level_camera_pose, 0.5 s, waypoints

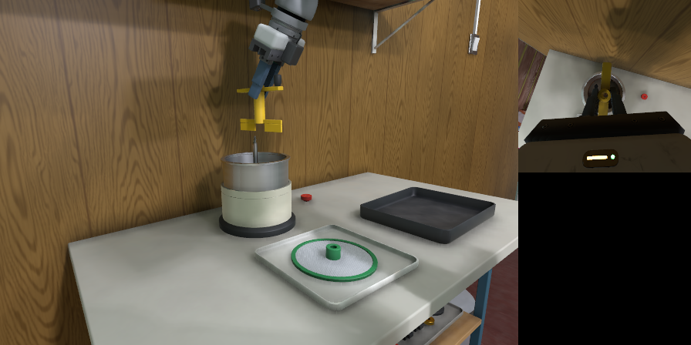R 0 -20 660, -41 87 29, 55 -2 83, 21. Camera 262, -1 22 98, 100 3 0
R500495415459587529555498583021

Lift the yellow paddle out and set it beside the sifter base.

R526504419458587526540492591015
